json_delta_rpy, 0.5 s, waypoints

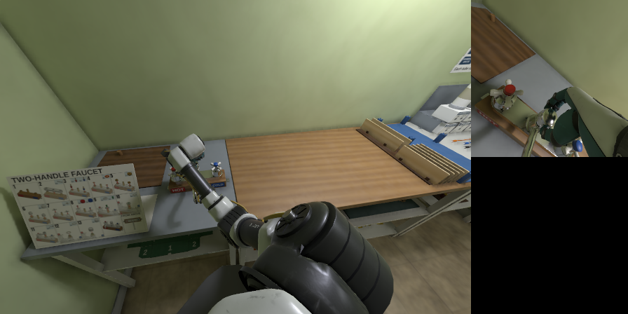R 556 -336 144, 0 1 -100, 84 -54 0, 29, tips 14 24 124, 24 69 125, 6 68 124, -9 40 57, -21 40 52. Base. Head -48 42. Camera 48 -66 689, 50 -55 -67, -74 -67 0

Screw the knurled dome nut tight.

{"arm": {"position": {"x": 1.5, "y": 1.1, "z": 1.2}, "rotation": {"roll": -0.5, "pitch": 0.2, "yaw": -58.3}, "grip": 0.15, "thumb": {"thumb_x": 5.0, "thumb_y": 11.8, "thumb_z": -1.9}, "index": {"index_x": -1.2, "index_y": -6.1, "index_z": -1.1}, "middle": {"middle_x": -0.1, "middle_y": -2.0, "middle_z": -0.8}, "ring": {"ring_x": -0.6, "ring_y": 2.7, "ring_z": -1.8}, "little": {"little_x": -0.3, "little_y": 1.9, "little_z": -0.7}}, "base": {"forward": 0.1, "left": 0.1, "turn_left": 0.0}, "head": {"pan": 0.1, "tilt": 0.0}}
